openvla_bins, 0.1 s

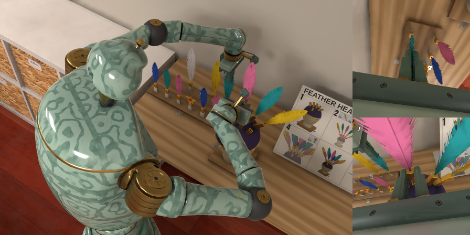R 237 -41 1606, 48 -21 85, 82 45 -35, 13. L 211 -154 1823, 1 61 79, -57 65 -50, 3. Base. Camera 1546, 0 -61 -79

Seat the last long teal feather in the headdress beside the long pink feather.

128 130 131 128 128 128 0 128 128 128 128 128 128 0 128 128 128
